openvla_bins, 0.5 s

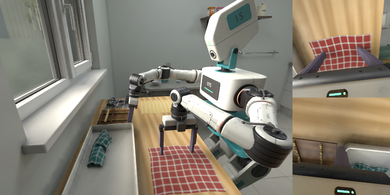R -100 150 907, -19 95 27, 11 29 -95, 0. L 136 234 695, 1 94 34, 99 -5 9, 126. Base. Camera 485, -1 -94 -34

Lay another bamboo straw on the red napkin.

96 129 126 126 127 127 5 128 128 128 128 128 128 251 128 128 128
